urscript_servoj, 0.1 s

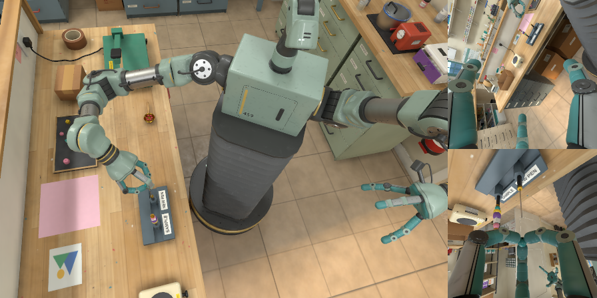R joints 38 66 -23 113 -102 100 49, 415 -269 196, 8 67 -74, -76 52 39, 10, tips 0 -12 133, 11 6 133, -12 7 133. L joints 148 12 111 117 8 132 28, 329 351 382, 38 -79 -49, -89 -18 -41, 142, tips 0 82 147, 71 -41 147, -71 -41 147. Torso joints 438. Base. Camera 655 -37 1037, -47 -5 -88, -30 95 11
servoj([0.6591, 1.1449, -0.4073, 1.9766, -1.7776, 1.7501, 0.8537]) # right
rq_move(237) # right
set_thumb([0.000, -0.012, 0.133]) # right
set_index([0.011, 0.006, 0.133]) # right
set_middle([-0.012, 0.007, 0.133]) # right
servoj([2.5758, 0.2100, 1.9318, 2.0486, 0.1322, 2.3083, 0.4952]) # left
rq_move(0) # left
set_thumb([0.000, 0.082, 0.147]) # left
set_index([0.071, -0.041, 0.147]) # left
set_middle([-0.071, -0.041, 0.147]) # left
set_torso([0.438])
set_base([0.000, 0.000, 0.0000])

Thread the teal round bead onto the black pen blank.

servoj([0.5446, 1.1496, -0.3195, 1.9703, -1.6999, 1.6570, 0.8591]) # right
rq_move(255) # right
set_thumb([0.000, -0.010, 0.131]) # right
set_index([0.007, 0.004, 0.130]) # right
set_middle([-0.008, 0.005, 0.130]) # right
set_base([0.000, 0.000, 0.0002])
